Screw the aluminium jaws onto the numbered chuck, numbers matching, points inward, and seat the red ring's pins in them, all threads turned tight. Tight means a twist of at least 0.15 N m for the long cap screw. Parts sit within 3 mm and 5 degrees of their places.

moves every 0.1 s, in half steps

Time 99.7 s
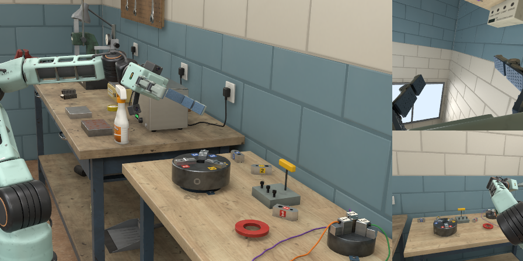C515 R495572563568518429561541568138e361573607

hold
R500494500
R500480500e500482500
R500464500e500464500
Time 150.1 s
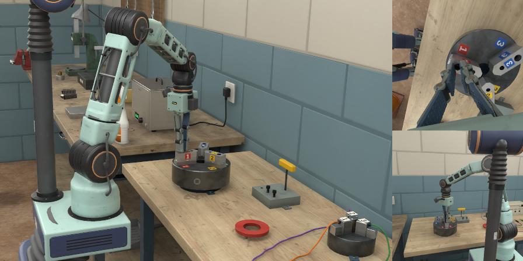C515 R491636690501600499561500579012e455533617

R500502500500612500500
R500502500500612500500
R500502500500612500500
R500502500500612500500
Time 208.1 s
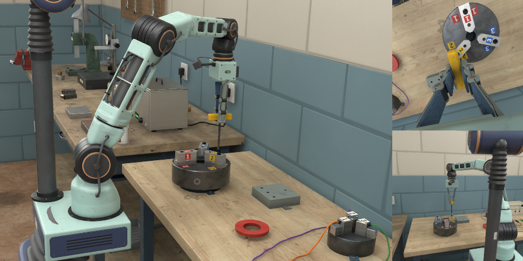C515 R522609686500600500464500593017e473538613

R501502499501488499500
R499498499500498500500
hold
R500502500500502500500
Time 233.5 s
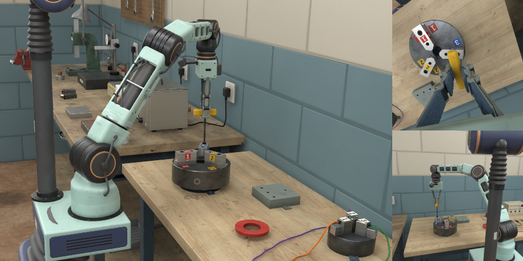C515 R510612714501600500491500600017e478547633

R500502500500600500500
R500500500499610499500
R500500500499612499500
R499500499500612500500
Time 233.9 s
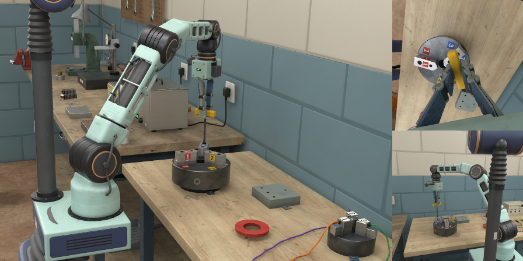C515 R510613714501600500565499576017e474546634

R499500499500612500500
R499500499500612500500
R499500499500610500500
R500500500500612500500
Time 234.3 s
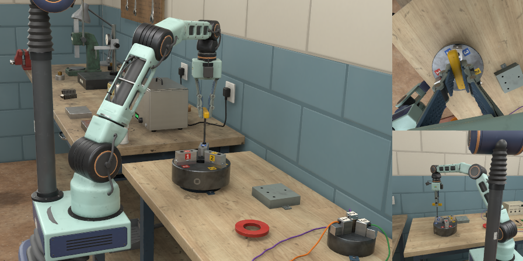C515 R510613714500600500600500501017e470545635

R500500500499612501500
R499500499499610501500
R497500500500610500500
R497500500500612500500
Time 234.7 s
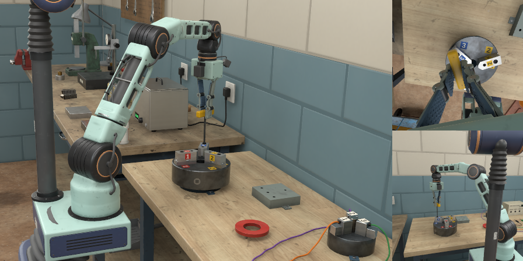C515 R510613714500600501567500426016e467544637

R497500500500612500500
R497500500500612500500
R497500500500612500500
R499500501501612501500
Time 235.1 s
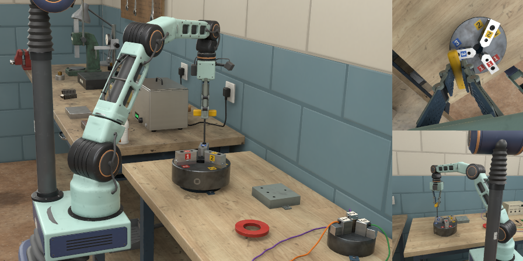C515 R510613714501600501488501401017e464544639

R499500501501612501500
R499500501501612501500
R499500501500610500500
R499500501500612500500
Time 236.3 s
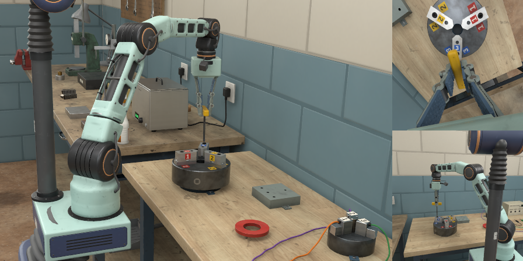C515 R510611714501600501403501475017e460544641

R499500499500382500500
R501500499500382500500
R501500499500384500500
R501500499500384500500
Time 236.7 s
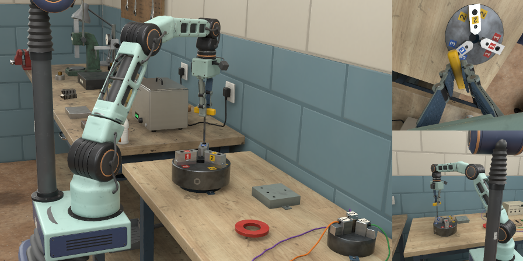C515 R510611714500600501459501409017e463544639

R500500500499384501500e522504491
R500500500499382501500
R501500499500384500500
R501500499500382500500
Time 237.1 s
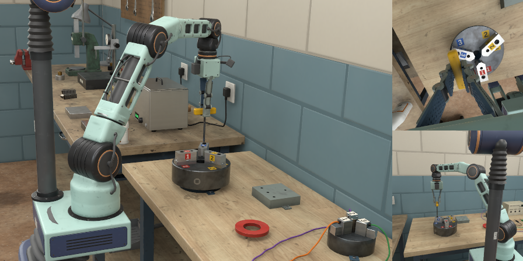C515 R510611714500600501545501411017e467544637

R500500500500382500500
R501500501500384500500
R500500500500384500500
R500500500500384500500
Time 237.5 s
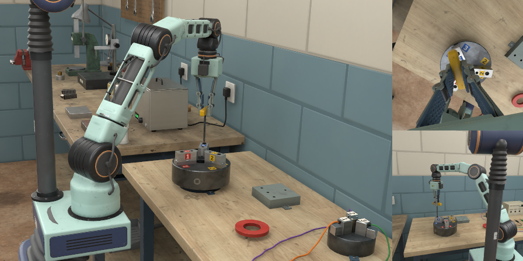C515 R510611714500600500598500480017e470545636

R500500500500384500500
R500500500500384500500
R500500500499384499500
R500500500499382499500
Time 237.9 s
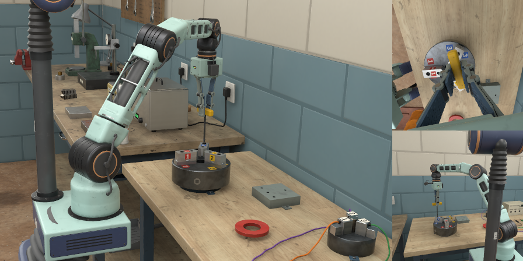C515 R510611714501600500577499563017e473546634

R500500500500382500500
R500500500500382500500
R500500500500384500500
R500500500500382500500
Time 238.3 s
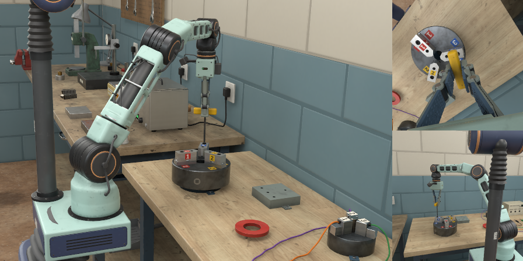C515 R510611714502600501499500600017e477546632

R500500500500410500500
R500504500500458500500
R500508500
R500508500
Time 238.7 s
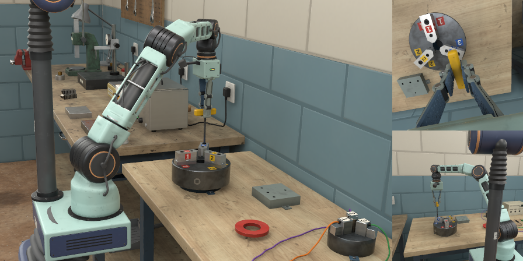C515 R510612714502600501458500591016e479547631

R500506500
hold
hold
hold
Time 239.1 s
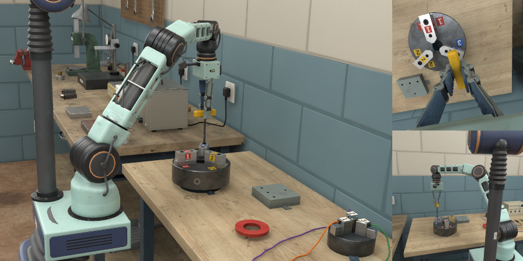C515 R510613714501600501458500591016e479547631

R500500500500546500500
R500500500500592500500
R500498500499606499500
R500498500499606499500
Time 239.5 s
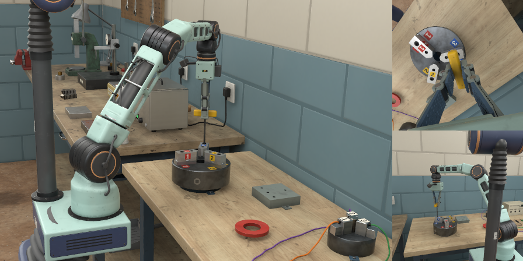C515 R510613714501600500522500598017e476546633

R500498500500608500500
R501498499500608500500
R500498500500608500500
R499498499499608499500
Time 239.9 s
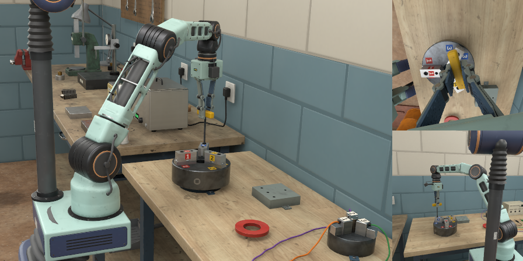C515 R510613714500600500586500550017e473546635

R499498499499608499500
R499498499500608500500
R499498499500608500500
R499498499500606500500
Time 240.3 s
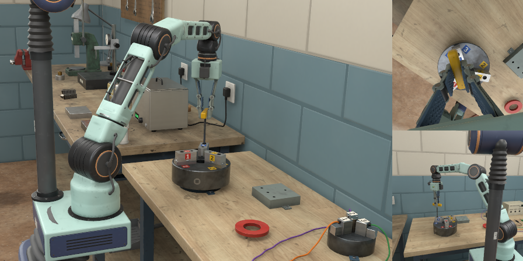C515 R510613714500600500596500471017e469545636

R499498499500606500500
R499498499500608500500
R497498500500608500500
R497498500500608500500
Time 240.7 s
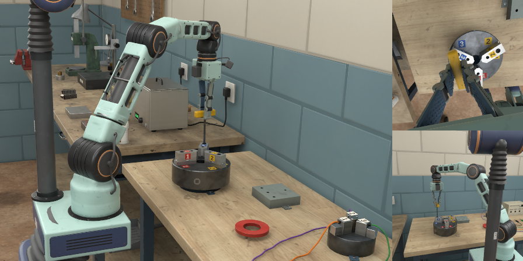C515 R510613714500600501543500410017e466544638

R497498500500608500500
R499498501500608500500
R500500500500608500500
R500500500501608501500
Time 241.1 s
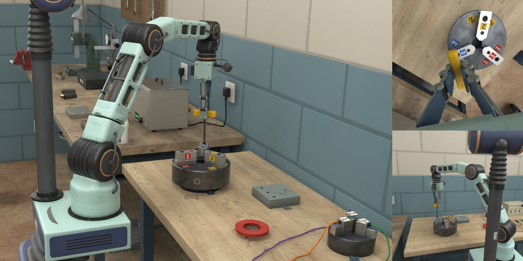C515 R510613714500600501463501407016e463544639

R499500499501608499500
R497500500500608500500
R499500501500608500500
R499500501500608500500e494502505
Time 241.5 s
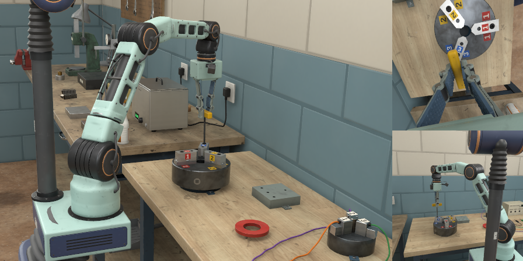C515 R510613714501600501407501464016e460544641

R499500501500608500500
R500498500501600501500
R500492500501564501500
R497486500500512500500
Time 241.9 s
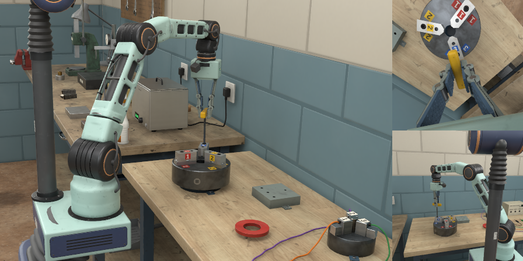C515 R510612714501600501402501521017e459544642

R497488500500454500500
R501496499500406500500
R501500499500388500500
R501500499500384500500
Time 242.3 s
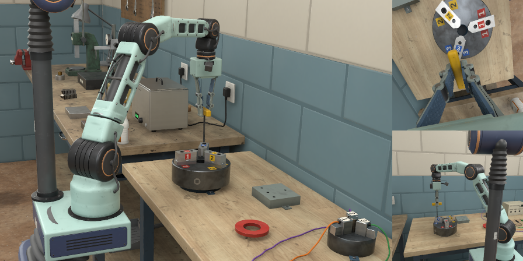C515 R510611714501600501411501454017e460543640

R501500499500384500500
R500500500499384501500
R500500500499384501500
R501500499500384500500
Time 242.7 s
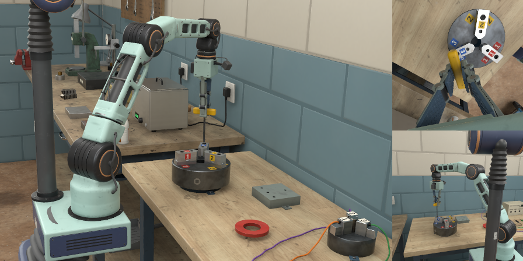C515 R510612714500600501480501402017e464544639

R501500499500382500500
R500500500500382500500
R500500500499382501500
R501500499499382501500
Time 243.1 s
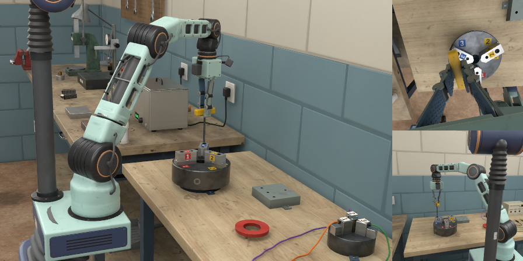C515 R510612714500600500564500423017e467544637

R501500499500384500500
R501500501500384500500
R500500500500384500500
R500500500500382500500
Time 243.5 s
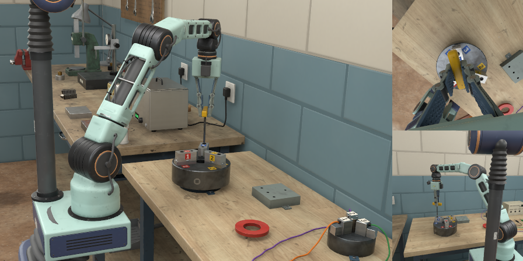C515 R510612714500600500600500502017e470545636

R500500500500382500500
R501500501500382500500
R501500501500384500500
R500498500500384500500
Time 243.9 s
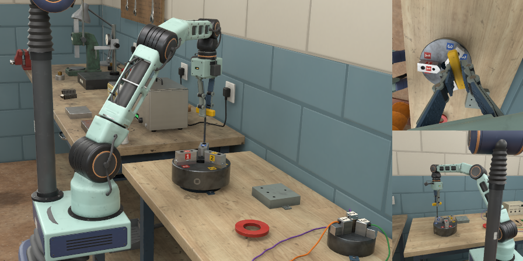C515 R510612714501600500561499579017e474546634

R500500500499382499500
R500500500499384499500
R499500501500384500500
R497500500500390500500
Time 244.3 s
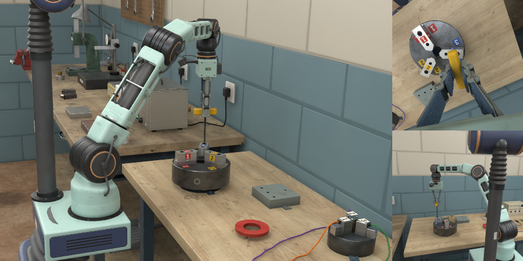C515 R510612714502600501478500597017e477547632

R500502500500432500500
R500506500500476500500
R500508500
R500508500
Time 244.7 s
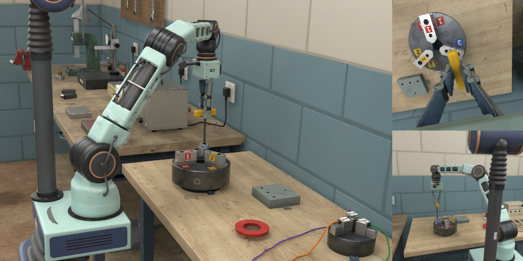C515 R510613714502600501458500591017e479547632

hold
hold
R500500500500500500500
hold
R500500500500508500500
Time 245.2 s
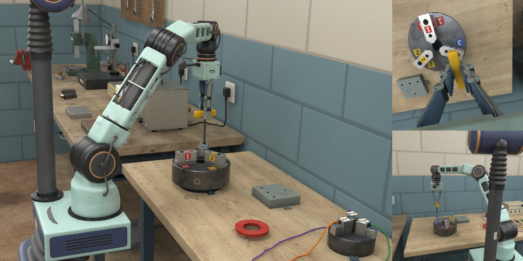C515 R510613714501600501458500591016e479547632

R500498500500546500500
R500498500500586500500
R500500500500604500500
R500500500500606500500
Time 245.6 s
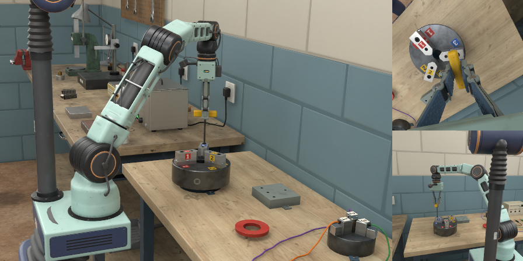C515 R510613714501600501512499599016e476546633

R500500500500606500500
R500500500500608500500
R500500500500608500500
R500500500500610500500
